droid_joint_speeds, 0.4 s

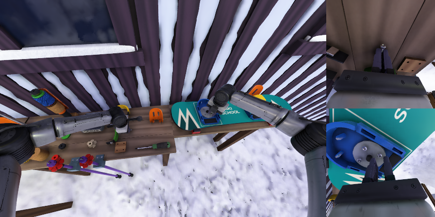R joints 77 52 -89 86 81 -80 -95, 570 -353 86, 1 -1 -100, -77 -64 0, 17. L joints 87 34 -117 92 86 -62 -30, 536 189 20, 0 0 -100, -100 0 0, 3. Torso joints 300. Base. Head -6 55. Camera 232 -8 659, 57 -6 -82, -11 -99 0

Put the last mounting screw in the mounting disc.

[0.29, 0.08, 0.10, 0.22, 0.18, -0.30, -0.03, 0.81, 0.10, 0.18, 0.26, 0.23, 0.27, 0.04, -0.08, 1.00, 0.005, 0.000, 0.000, 0.000, 0.00, 0.00]
